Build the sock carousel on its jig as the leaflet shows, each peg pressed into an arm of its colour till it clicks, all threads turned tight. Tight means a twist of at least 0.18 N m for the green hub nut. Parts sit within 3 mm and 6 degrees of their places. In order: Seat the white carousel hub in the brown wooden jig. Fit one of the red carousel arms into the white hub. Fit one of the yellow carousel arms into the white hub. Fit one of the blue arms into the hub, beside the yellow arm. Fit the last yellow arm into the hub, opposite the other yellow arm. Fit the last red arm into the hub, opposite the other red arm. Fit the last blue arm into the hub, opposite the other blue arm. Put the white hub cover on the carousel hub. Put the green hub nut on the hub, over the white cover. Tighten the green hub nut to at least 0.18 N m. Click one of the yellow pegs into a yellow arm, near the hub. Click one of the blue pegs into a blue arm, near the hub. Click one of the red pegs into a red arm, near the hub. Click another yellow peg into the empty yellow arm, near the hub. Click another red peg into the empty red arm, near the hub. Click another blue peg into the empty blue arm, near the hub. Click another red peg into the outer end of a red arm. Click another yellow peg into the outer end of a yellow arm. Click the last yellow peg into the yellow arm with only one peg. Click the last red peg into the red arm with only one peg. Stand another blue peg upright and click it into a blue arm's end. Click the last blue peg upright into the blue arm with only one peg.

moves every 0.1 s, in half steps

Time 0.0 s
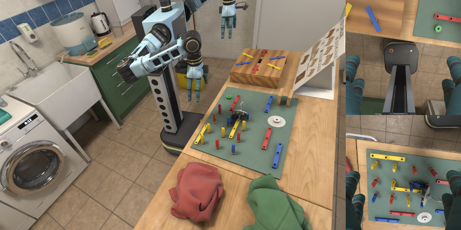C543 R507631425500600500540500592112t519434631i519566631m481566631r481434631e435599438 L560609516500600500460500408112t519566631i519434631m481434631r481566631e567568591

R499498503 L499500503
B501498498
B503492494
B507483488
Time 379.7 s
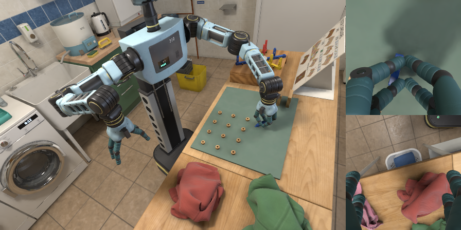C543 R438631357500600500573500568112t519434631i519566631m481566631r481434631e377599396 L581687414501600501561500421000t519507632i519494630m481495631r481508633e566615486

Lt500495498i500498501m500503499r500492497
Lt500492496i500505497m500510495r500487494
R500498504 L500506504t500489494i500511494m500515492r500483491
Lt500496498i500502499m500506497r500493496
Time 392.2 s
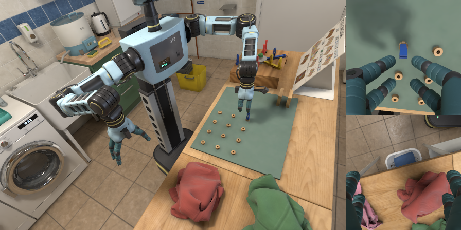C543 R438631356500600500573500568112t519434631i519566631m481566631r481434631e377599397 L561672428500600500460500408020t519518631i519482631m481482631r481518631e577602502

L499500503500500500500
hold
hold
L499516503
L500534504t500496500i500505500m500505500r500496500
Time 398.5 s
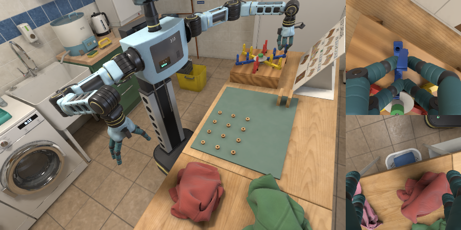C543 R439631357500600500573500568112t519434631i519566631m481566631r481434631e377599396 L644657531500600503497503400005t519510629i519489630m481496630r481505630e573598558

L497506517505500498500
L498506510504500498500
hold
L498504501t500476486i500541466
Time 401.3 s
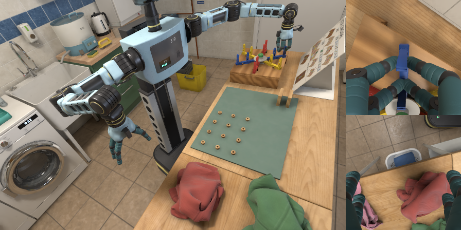C543 R439631357500600500573500568112t519434631i519566631m481566631r481434631e377599396 L645661533501600505497505400005t519509629i519488630m481496630r481505630e573599558

hold
hold
hold
L498502501t500480489i500532479m500530477r500470478
L498504501t500493497i500512495m500512494r500489494
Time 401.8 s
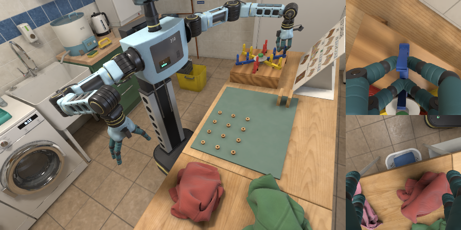C543 R439631357500600500573500568112t519434631i519566631m481566631r481434631e377599396 L644661533501600505497505400005t519510629i519488630m481496630r481505630e573598558

Lt500501500i500499500m500499500r500501500
Lt500503500i500497500m500497500r500503500
Lt500504500i500495500m500495500r500504500
L496496502t500508501i500494500m500489500r500509500
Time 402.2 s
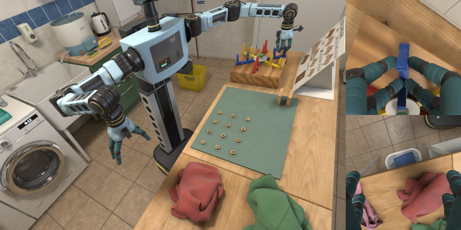C543 R439631357500600500573500568112t519434631i519566631m481566631r481434631e377599396 L644661533501600505497505400014t519514629i519484630m481492630r481510630e573599558

L498482501r500509501
L498462501t500503502i500499501m500492501
L498436501
L496416502t500504500i500496500m500493500r500507500
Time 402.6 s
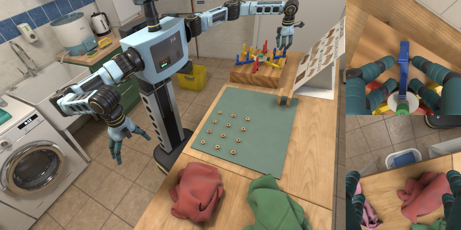C543 R439631357500600500573500568112t519434631i519566631m481566631r481434631e377599396 L644654533502600505497505400021t519519631i519481631m481482631r481517631e573598559

L496404502t500504500i500496500
L498404501t500504500
L498420501
L498442501
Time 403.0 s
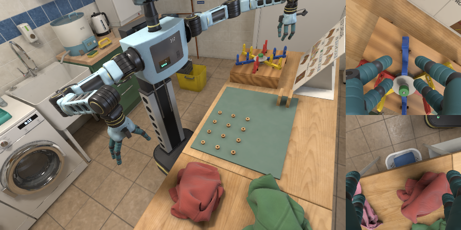C543 R439631357500600500573500568112t519434631i519566631m481566631r481434631e377599396 L644639533502600505497505400029t519523631i519477631m481477631r481523631e573595558

L497474499
L498498501
hold
hold
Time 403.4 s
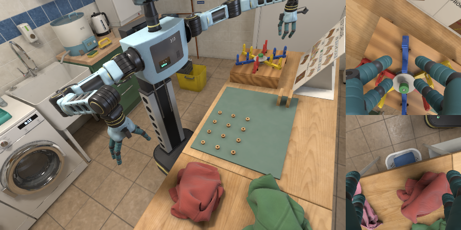C543 R439631357500600500573500568112t519434631i519566631m481566631r481434631e377599396 L644638533501600505497505400029t519523631i519477631m481477631r481523631e573595557

hold
hold
hold
hold
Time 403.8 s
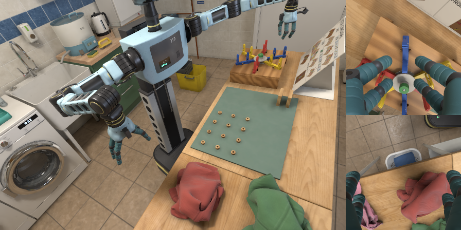C543 R439631357500600500573500568112t519434631i519566631m481566631r481434631e377599396 L644638533501600505497505400029t519523631i519477631m481477631r481523631e573595557

L498500501
hold
hold
hold
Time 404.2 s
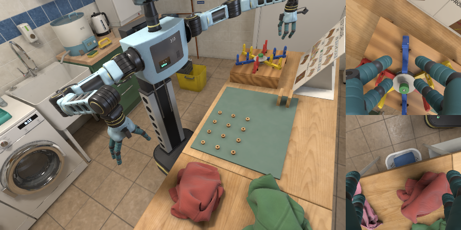C543 R439631357500600500573500568112t519434631i519566631m481566631r481434631e377599396 L644638533501600505497505400029t519523631i519477631m481477631r481523631e573595557

done
